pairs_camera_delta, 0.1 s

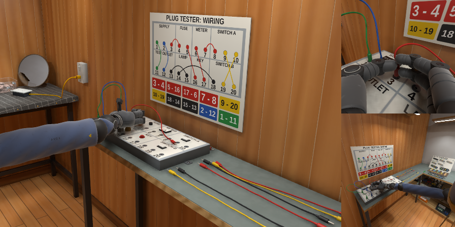R -162 3 1552, 27 -15 95, 96 8 -26, 0, tips 0 -14 159, 15 4 160, -15 11 160. Base. Camera 546, 1 -95 -30

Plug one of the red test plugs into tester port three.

position x=+0 y=+8 z=+2 rotation rx=-0.1 ry=+0.0 rz=+0.0 thumb thumb_x=+0 thumb_y=+12 thumb_z=-8 index index_x=+0 index_y=-7 index_z=-5 middle middle_x=+0 middle_y=-10 middle_z=-5 | base forward=+0 left=+0 turn_left=+0.0
